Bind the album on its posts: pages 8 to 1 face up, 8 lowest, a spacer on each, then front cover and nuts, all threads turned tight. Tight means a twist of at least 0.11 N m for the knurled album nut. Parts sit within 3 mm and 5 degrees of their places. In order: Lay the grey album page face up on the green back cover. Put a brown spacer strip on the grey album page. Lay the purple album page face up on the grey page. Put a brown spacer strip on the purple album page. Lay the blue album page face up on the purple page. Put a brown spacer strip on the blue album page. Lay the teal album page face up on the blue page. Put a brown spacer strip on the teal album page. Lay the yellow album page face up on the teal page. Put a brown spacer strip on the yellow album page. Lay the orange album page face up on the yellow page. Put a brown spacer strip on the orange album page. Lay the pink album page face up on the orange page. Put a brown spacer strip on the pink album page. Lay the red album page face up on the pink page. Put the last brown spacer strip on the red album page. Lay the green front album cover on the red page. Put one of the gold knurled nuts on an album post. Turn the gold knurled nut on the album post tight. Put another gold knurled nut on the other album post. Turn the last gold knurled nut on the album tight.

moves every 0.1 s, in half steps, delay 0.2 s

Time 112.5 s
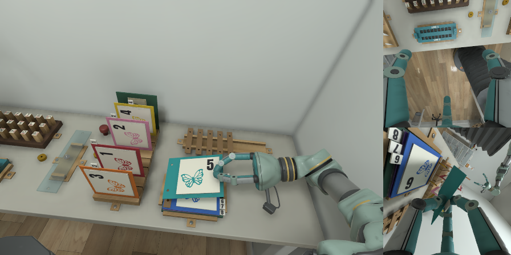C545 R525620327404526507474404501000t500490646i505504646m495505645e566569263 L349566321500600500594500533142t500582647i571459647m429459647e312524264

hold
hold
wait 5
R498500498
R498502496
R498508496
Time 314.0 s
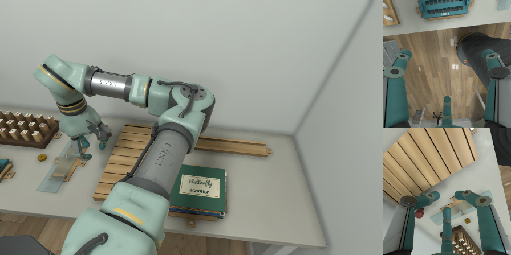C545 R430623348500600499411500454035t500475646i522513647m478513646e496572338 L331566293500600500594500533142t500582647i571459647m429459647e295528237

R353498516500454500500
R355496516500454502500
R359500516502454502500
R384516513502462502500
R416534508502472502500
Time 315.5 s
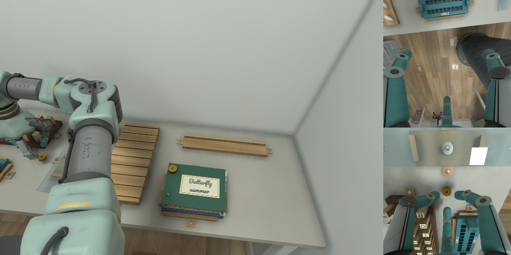C545 R387635354500600500443500418035t500475646i522513647m478513646e456575337 L331566293500600500594500533142t500582647i571459647m429459647e295528236

hold
hold
hold
R506498500 L506496496
L506494496
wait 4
R502508500
R502520498
R502530498
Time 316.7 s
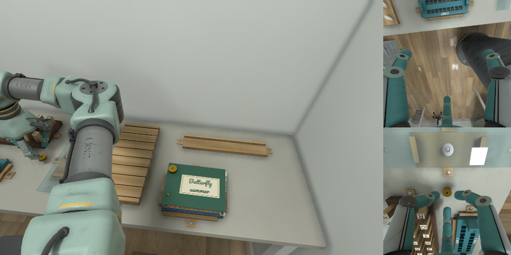C545 R387635354500600500443500418035t500475646i522513647m478513646e456575338 L331566293500600500594500533142t500582647i571459647m429459647e295528236

R502534498
R502534498
R502530498
R502524498
R502520500
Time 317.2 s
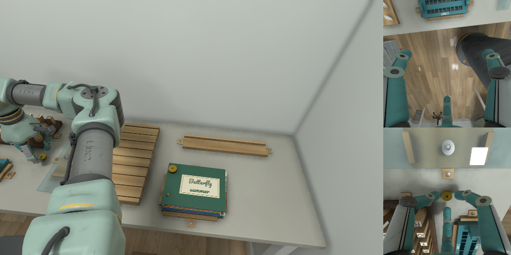C545 R387641354500600500443500418035t500475646i522513647m478513646e456579337 L331566293500600500594500533142t500582647i571459647m429459647e295528236

hold
hold
R504500498
hold
hold
hold
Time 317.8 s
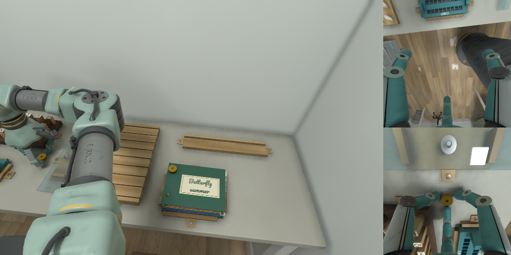C545 R387644354500600500443500418035t500475646i522512646m478513646e456581337 L331566293500600500594500533142t500582647i571459647m429459647e295528236

R502500498500502500500t500504500i496498500m504498500
R502500498500504500500
R502500498500502500500t500504500m504498500
R504500500500500500500t500504500i496498500m504498500
Rt500504500i496498500m504498500
R504500500500502500500t500504500m504498500
R504500498500500500500t500504500i496498500m504498500
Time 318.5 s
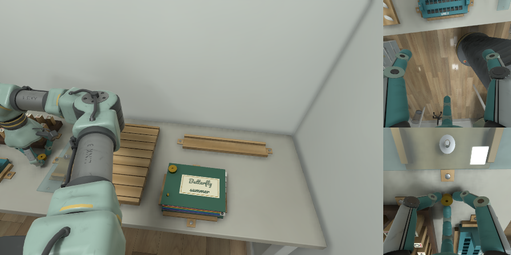C545 R387644354500600500442500419023t500481646i517510646m483510646e456581337 L331566293500600500594500533142t500582647i571459647m429459647e295528236

R504500498500498500500t500503499i495497498m505497498
R504496498t500508496i489494494m511493494
R504486498500496500500t500512493i484491490m516491490
R502464498500496500500t500511494i485491491m515491491
R502440498500494500500m515492492
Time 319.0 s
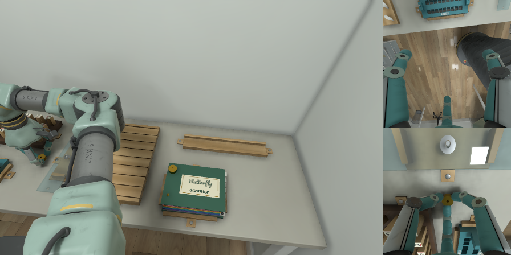C545 R387644354500600500443500418019t500483646i515509646m485508646e456581337 L331566293500600500594500533142t500582647i571459647m429459647e295528236

R502418498500492500500m514493492
R506404498500490500500
R526404491500484500500
R551414482500476500500
R585442470500468500500
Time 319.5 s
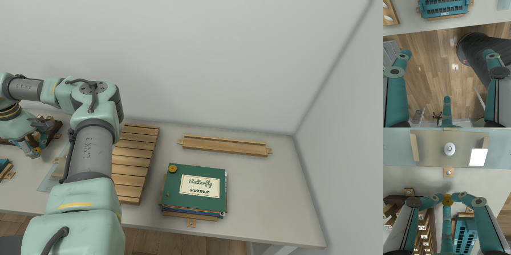C545 R387632354500600500446500416018t500483646i515509646m485508645e457571338 L331566293500600500594500533142t500582647i571459647m429459647e295528236

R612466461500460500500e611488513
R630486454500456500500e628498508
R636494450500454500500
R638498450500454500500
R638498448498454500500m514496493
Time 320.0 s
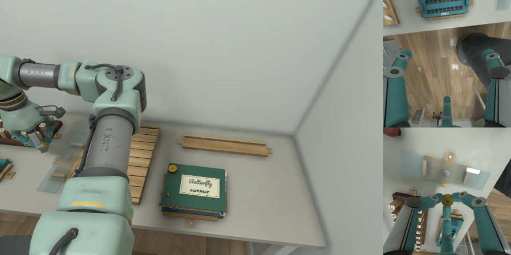C545 R405623348500600500468500405018t500483645i515509646m485508645e478566340 L331566293500600500594500533142t500582647i571459647m429459647e295528236

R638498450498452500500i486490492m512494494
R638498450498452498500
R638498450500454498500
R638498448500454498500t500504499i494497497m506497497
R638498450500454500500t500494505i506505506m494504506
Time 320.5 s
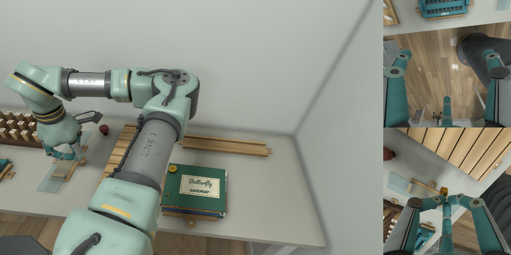C545 R431623338500600500499500400000t500491642i506503641m494503641e505565335 L331566293500600500594500533142t500582647i571459647m429459647e295528236

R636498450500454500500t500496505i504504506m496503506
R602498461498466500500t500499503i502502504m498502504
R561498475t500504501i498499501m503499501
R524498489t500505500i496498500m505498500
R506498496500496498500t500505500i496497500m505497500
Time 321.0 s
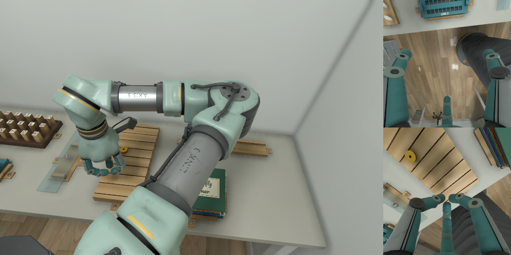C545 R457623329499600500528500404006t500489647i510506647m491505647e527564324 L332565293500600500594500533142t500582647i571459647m429459647e295528236

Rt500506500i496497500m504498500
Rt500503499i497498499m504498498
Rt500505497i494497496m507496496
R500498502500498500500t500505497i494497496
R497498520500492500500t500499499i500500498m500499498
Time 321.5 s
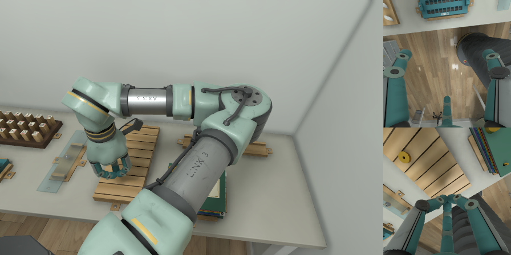C545 R458623328500600500530500404000t500492648i507504648m494504648e528564323 L331566293500600500594500533142t500582647i571459647m429459647e295528237

R492498546500484500500t500488500i509505500m490505499
R488498583500474500500t500484499i514508500m485508499
R483498611500466500500t500485500i513508501m486508501
R480498627502458500500
R480500629502458500500m496503500
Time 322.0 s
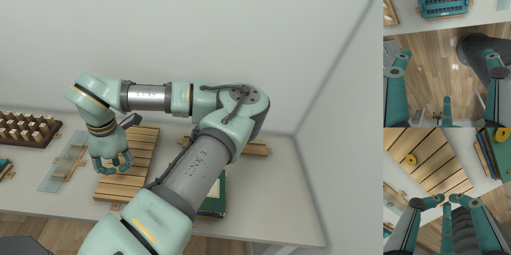C545 R457623336500600499538499407022t500480646i516509646m484509646e525563325 L331566293500600500594500533142t500582647i571459647m429459647e295528237

R483512609502462500500m498501500
R488524583502472500500
R494530548502482500500
R497526522
R500518506
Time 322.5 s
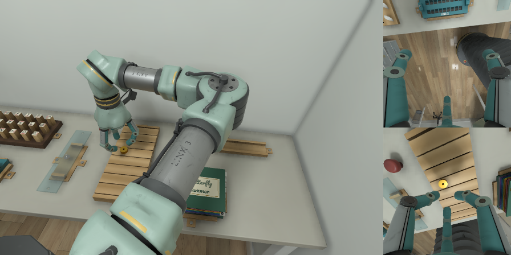C545 R453626358500600499559499419035t500474647i522513647m478513647e517562330 L331566293500600500594500533142t500582647i571459647m429459647e295528236

R500508500
hold
hold
hold
hold
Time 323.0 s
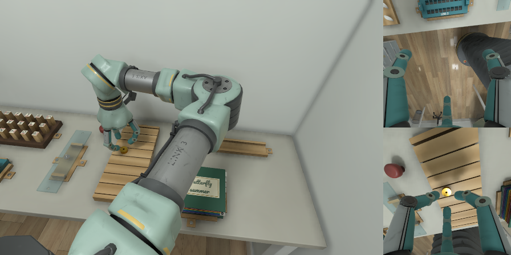C545 R453629360500600500561500421035t500474647i522513647m478513647e517564330 L331566293500600500594500533142t500582647i571459647m429459647e295528236

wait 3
R500498498
hold
hold
R498508498
R498520498
R498530498
R500534498
R500534498
R502530498
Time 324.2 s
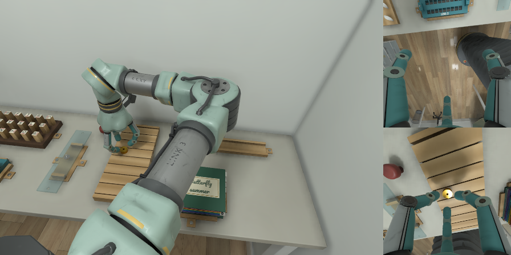C545 R452634360500600500561500421035t500474647i522513647m478513647e516566330 L331566293500600500594500533142t500582647i571459647m429459647e295528236

R502524498
R502520498
hold
hold
R500500498
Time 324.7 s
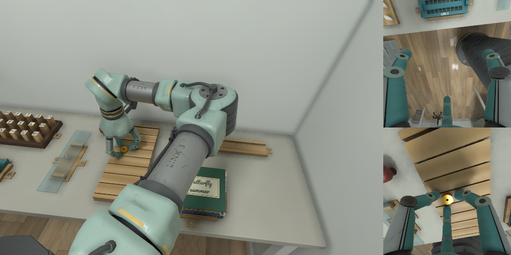C545 R453638360500600500561500421035t500474647i522513647m478513647e516569331 L331566293500600500594500533142t500582647i571459647m429459647e295528236

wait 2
R500498498500502500500t500505500i495497500m505497500
R500498498500504500500
R500498498500502500500t500505500i495497500m505497500
R500498498500498500500t500505500i495497500m505497500
R502498498500500502500t500505500i495497500m505497500
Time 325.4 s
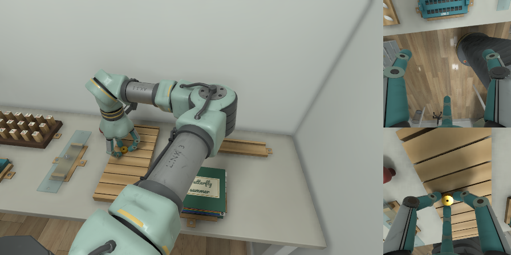C545 R452638360500600500560500420024t500480647i517510647m483510647e516569331 L331566293500600500594500533142t500582647i571459647m429459647e295528236

Rt500505500i497498500m503499500
Rt500503498i494496497m505497497
R500500498500498500500t500508495i488493493m512494493
R500494498t500512493i482490489m517490489
R500486498500496500500t500513494
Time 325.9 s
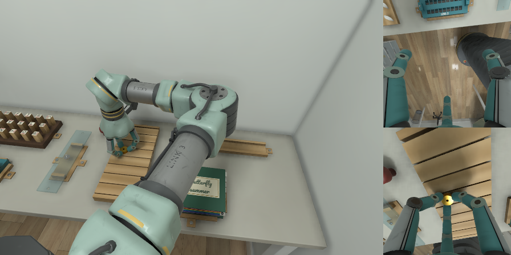C545 R453638360500600500561500420020t500482647i516509647m485508647e516569330 L331566293500600500594500533142t500582647i571459647m429459647e295528236

R500466498500496500500m516491491
R502444496500494500500
R508422490500490500500
R519414479500484500500i483490490m516493492
R542430454500474500500
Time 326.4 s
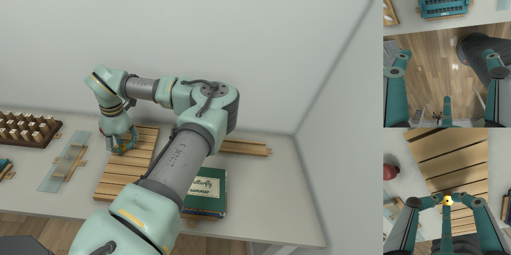C545 R453630360500600500564500423018t500483646i515510647m485506646e517565330 L331566293500600500594500533142t500582647i571459647m429459647e295528236

R567456429500466500500
R586480408500460500500i484489490m517495492
R596492398500456500500
R598496396500456500500
R598498396500456500500
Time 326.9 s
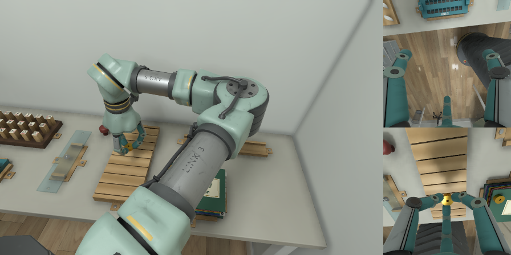C545 R464623347500600500579500438018t500483646i516509647m486507646e530561321 L331566293500600500594500533142t500582647i571459647m429459647e295528236

R596498396498456500500
R595498394498456498500
R593498394498456498500
R592500400500456500500
R573514419500464500500
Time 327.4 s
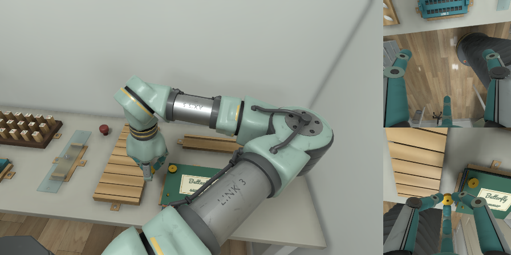C545 R483623327500600500593500464018t500483646i516509647m486508646e549563302 L331566293500600500594500533142t500582647i571459647m429459647e295528237

R552526442500476500500
R527530467498486498500
R511526485
hold
hold
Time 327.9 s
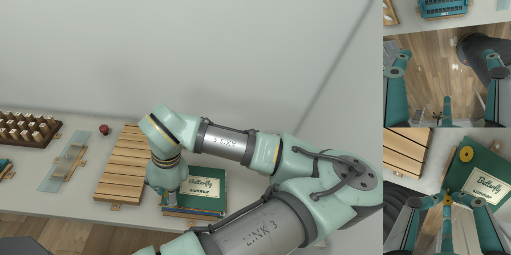C545 R493627316500600500598500481018t500483646i516509647m486508646e558568289 L331565293500600500594500533142t500582647i571459647m429459647e295528237

R500500498
hold
hold
R500498498
hold
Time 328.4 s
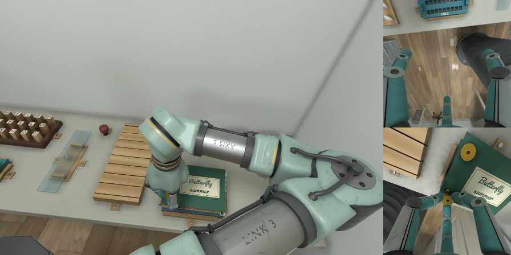C545 R493629316500600499598500481018t500483646i516509647m486508646e558568289 L331566293500600500594500533142t500582647i571459647m429459647e295528237

hold
R498498504
R496498508
R495500514i481490489m515494492
R495502514
R496504510
R496504504
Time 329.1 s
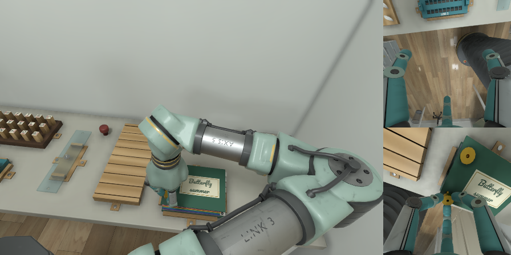C545 R493629318500600499598500481018t500484646i516509647m486508646e557567290 L331566293500600500594500533142t500582647i571459647m429459647e295528237

R498506500
R498506498
R500506498
R500504498
hold
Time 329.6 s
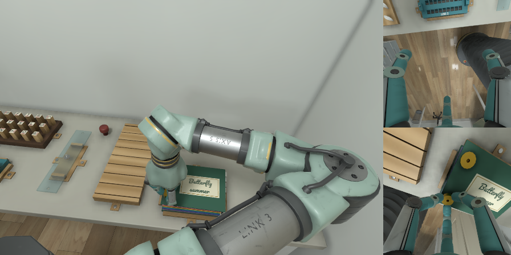C545 R492630319500600500598500481018t500484646i516509647m486508646e557568291 L331566293500600500594500533142t500582647i571459647m429459647e295528237

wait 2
R500500498
R500502500500504500500
R500502500500522500500t501511494i482489489m515495493
R500502500500548500500
R500502500500586502500
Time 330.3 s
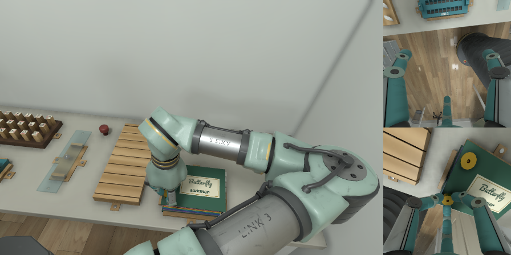C545 R492631319500600500598500478018t500484646i516509647m486508646e557568291 L331566293500600500594500533142t500582647i571459647m429459647e295528237

R502502500500618502500
R502500500500640500500
R502500500500652500500
R502500500500656500500
R502500498500658500500
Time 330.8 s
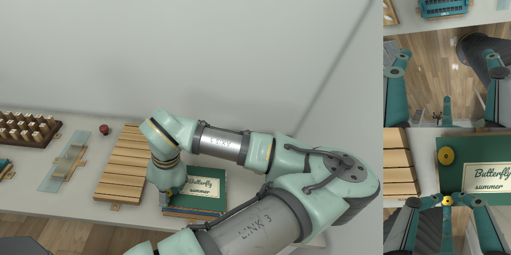C545 R492631319500600500567500426018t500483646i516508646m486508646e557568291 L331566293500600500594500533142t500582647i571459647m429459647e295528237

R502500498500658500500
R502502498500658500500
R502500498500656500500e498496504
R502502496500656500500
R502500496498656500500t501512495i481491490m514494493
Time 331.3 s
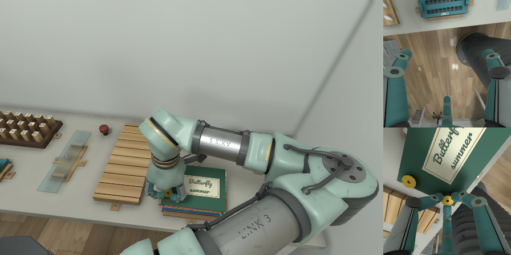C545 R492631319500600500460500409018t500483646i516508646m486508646e557569291 L331566293500600500594500533142t500582647i571459647m429459647e295528237

R502502496498658500500
R502500496498658500500
R500500496500650500500
R500500494500610500500
R500500494500564500500
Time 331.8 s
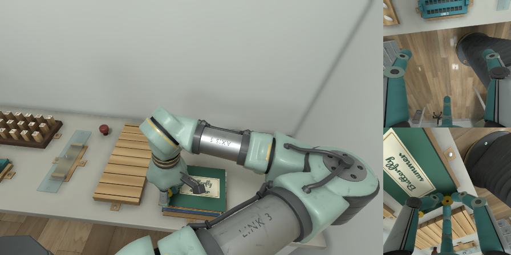C545 R493631319500600500402500478018t500483646i515509646m486508646e557568291 L331566293500600500594500533142t500582647i571459647m429459647e295527237

hold
hold
hold
hold
R498500496500498500500t501509496i486492493m511496495
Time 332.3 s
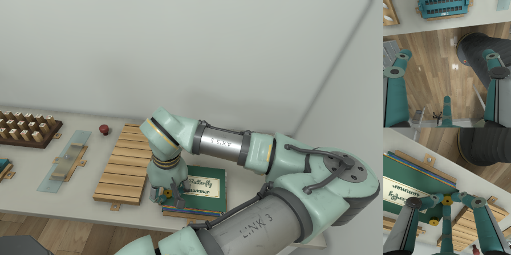C545 R493631319500600500401500516018t500483646i515509646m486508646e557568290 L331566293500600500594500533142t500582647i571459647m429459647e295527237

R498500496500492500500t500503499i495497498m504499499
R498498496500478500500t500499500i501500500m499500500
R500496496500460500500t500498500i502501500m498501500
R500496496500426500500t500497500i503502500m498502500
R500496498500394500500t500496500i504502500m498503500
R500496498500370500500t500496500m496504500
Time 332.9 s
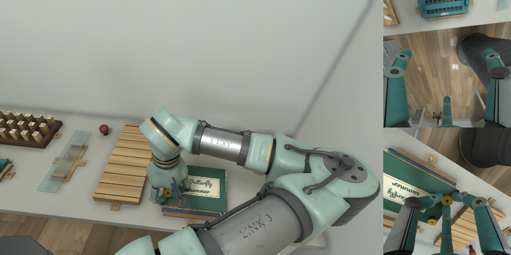C545 R493631319500600500400500504023t500481646i517510646m483508647e557568290 L331566293500600500594500533142t500582647i571459647m429459647e295527237

R500496498500358500500t500497500
R500496498500354498500t500498500m498502500
R500498498502352500500i501500500
R500498498502352500500
R500498498502352500500
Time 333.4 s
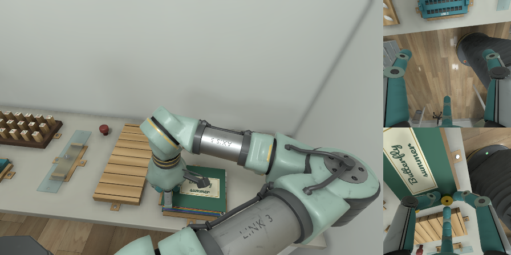C545 R493631319500600500432500426032t500476646i520512647m479512647e557568291 L331566293500600500594500533142t500582647i571459647m429459647e295527237

R500496498500354500500
R500496498500354500500
R500496498500352500500
R500498498502352500500
R500498498502352500500
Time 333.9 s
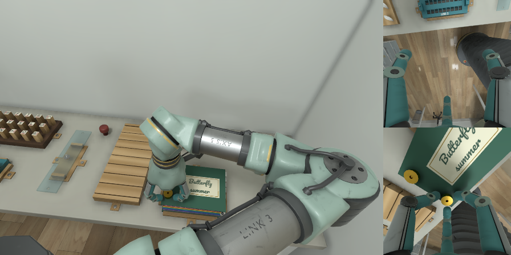C545 R493631319500600500524500403033t500476646i521512647m479512647e557568290 L331566293500600500594500533142t500582647i571459647m429459647e295527237

R500498498502352500500
R500498498500352500500
R500498498500352500500
R500498498500352500500
R500498498502352500500e498494504
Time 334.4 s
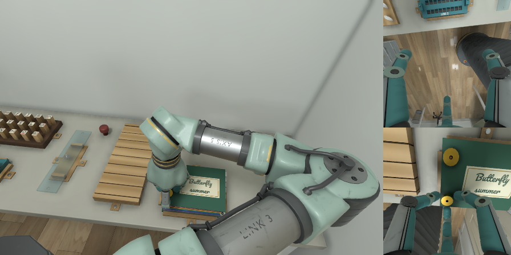C545 R493631319500600500594500467033t500476646i521512647m479512647e557569290 L331566293500600500594500533142t500582647i571459647m429459647e295527237

R500496498502352500500
R500496498502352500500
R500498498500354500500
R500498498500354500500
R498498498500352500500
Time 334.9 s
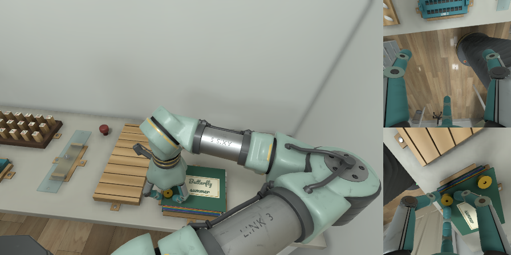C545 R493631319500600500579500561033t500476646i521512647m479512647e557568290 L331566293500600500594500533142t500582647i571459647m429459647e294527237

R498498498500360500500
R500498498500396500500
hold
R500496498502474500500
hold
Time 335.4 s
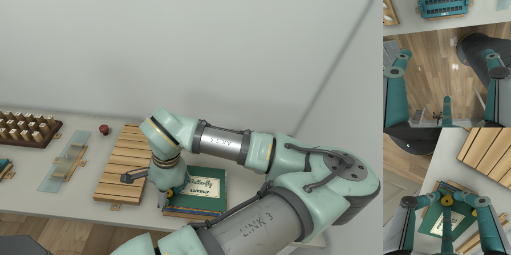C545 R493631319500600500504500600033t500476646i521512647m479512647e557568291 L331566293500600500594500533142t500582647i571459647m429459647e294527237

hold
R500498498
Rt500504500i496498500m504498500
R500498498500504500500
R502498498500506500500t500505500i496498500m504497500
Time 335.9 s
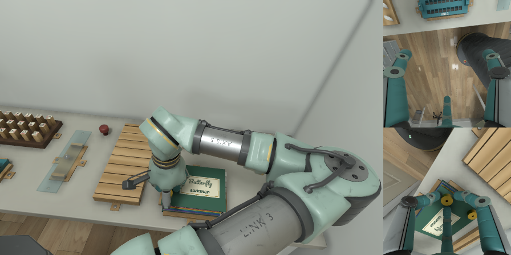C545 R493631319500600500497500600031t500477646i520512647m480512647e557568290 L331566293500600500594500533142t500582647i571459647m429459647e294527237

R502498498500510500500t500505500i496498500m504497500
R502498498500510500500t500505500i496498500m504497500
R500498498500512500500t500499500i499500500m502499500
R500498498500514500500t500504498i494496497m506496497
R500500498500524500500t500510495i487493493m512493493
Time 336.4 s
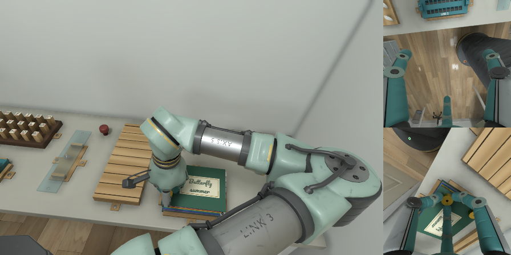C545 R493631319500600500502500600022t500481647i516509647m484509647e557568290 L331566293500600500594500533142t500582647i571459647m429459647e294527237

R500500498500540500500t500512495i485492492m514491492
R500498498500572500500
R500498498500604500500
R500498498500628500500
R500498498500640500500t500511495
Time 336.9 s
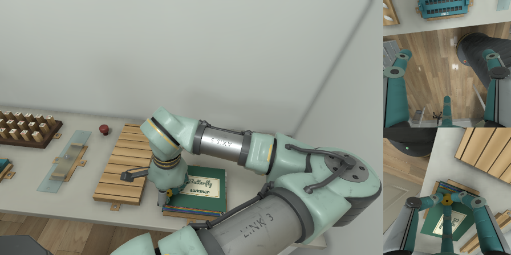C545 R493631319500600500535500594019t500483646i515508646m486509646e557568290 L331566293500600500594500533142t500582647i571459647m429459647e294527237

R500498498500646500500
R500498498500648500500i485492492m513491492
R500498498500648500500m514490492
R500498498500646500500t500512494i484492491m514490491
R500498498500646500500
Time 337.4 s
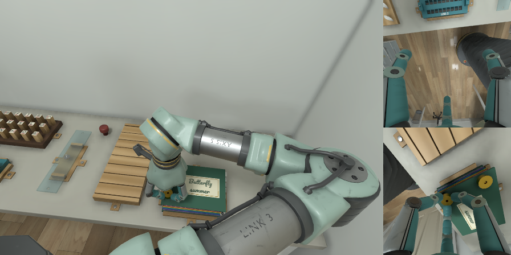C545 R493631319500600500597500526019t500482646i515508646m485509646e557568290 L331566293500600500594500533142t500582647i571459647m429459647e294527237

R500498500500646500500 L500498498
R500498500500648500500
R500498500500648500500
R500498498500648500500i486491492
R500498498500646500500
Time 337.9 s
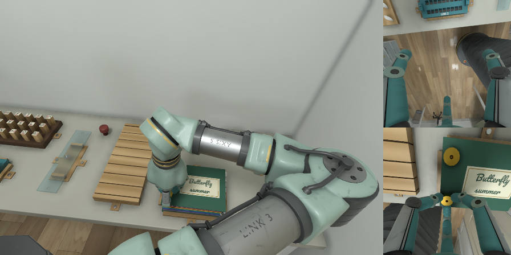C545 R493631319500600500575500434018t500483646i514509646m485508646e557569291 L331566293500600500594500533142t500582647i571459647m429459647e294527237

R500498498500646500500
R500498498500646500500
R500498498500648500500
R502498498500648500500
R502498498500648500500
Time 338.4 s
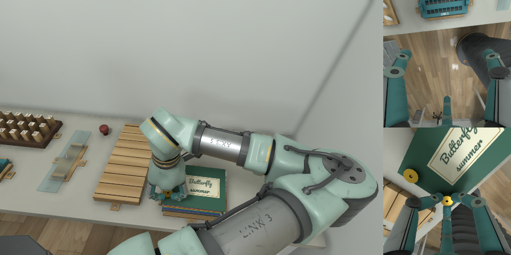C545 R493631319500600500487500401018t500483646i515509646m485508646e557569290 L331566293500600500594500533142t500582647i571459647m429459647e294527237

R502498498500646500500
R502498498500646500500e500496504
R502498498500646500500
R502498498500648500500
R502498498500640500500
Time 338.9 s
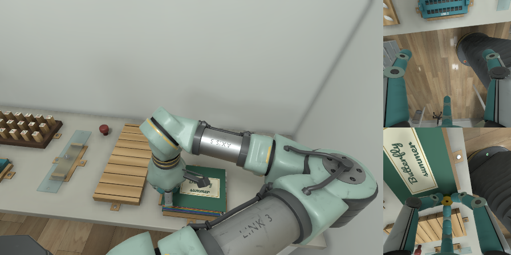C545 R493631319500600500410500456018t500483646i515509646m485509646e557569290 L331566293500600500594500533142t500582647i571459647m429459647e294527237

R500498498500604500500
hold
R500498498500526500500
hold
hold
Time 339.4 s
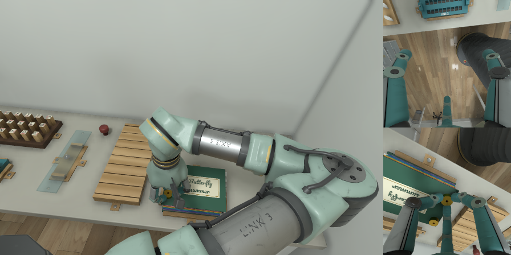C545 R493631319500600500402500518018t500483646i515509646m485509646e557569291 L331566293500600500594500533142t500582647i571459647m429459647e294527237

hold
R502496498500496500500t500509496i489492494m511492494
R502496496500492500500t500503498i496497498m504497498
R500496498500478500500t500499500i501500500m499500500
R500496498500460500500t500498500i502501500m498501500
R500496498500426500500t500497500i503501500m498501500
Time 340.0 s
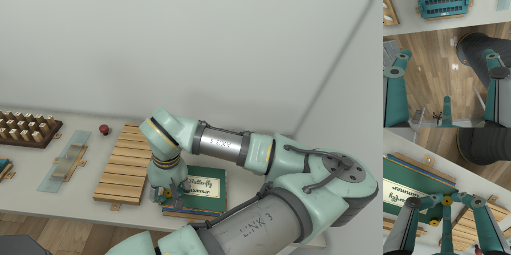C545 R493631319500600500402500517020t500482646i515509646m484509646e557569290 L331566293500600500594500533142t500582647i571459647m429459647e294527237

R500496498500394500500t500496500i503501500m497502500
R500496498500370500500t500497500i503501500
R500498498500360500500t500498500m498502500
R500498498502354500500t500499500i502501500m498501500
R500498498502354500500t500499500
